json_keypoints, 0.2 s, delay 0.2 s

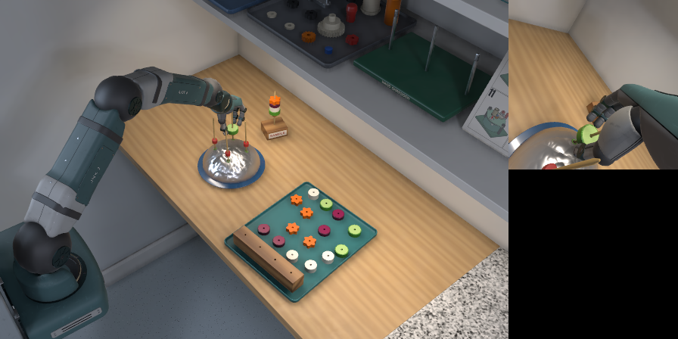R 703 290 119, 2 1 -100, 92 39 2, 39, tips 15 20 125, 21 73 125, 4 74 126. Camera -37 -920 1316, 40 59 -70, 82 -57 -1
{"arm": {"points": [701.0, 289.4, 239.0, 676.1, 278.5, 118.5, 730.3, 301.8, 119.6], "thumb": [15.2, 19.5, 124.6], "index": [21.3, 73.3, 125.3], "middle": [3.6, 73.9, 125.8]}}

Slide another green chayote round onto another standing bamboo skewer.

{"arm": {"points": [702.4, 280.3, 305.1, 677.5, 269.8, 184.5, 732.0, 292.2, 185.7], "thumb": [15.1, 19.8, 124.6], "index": [21.2, 73.0, 125.2], "middle": [3.7, 74.5, 125.8]}}
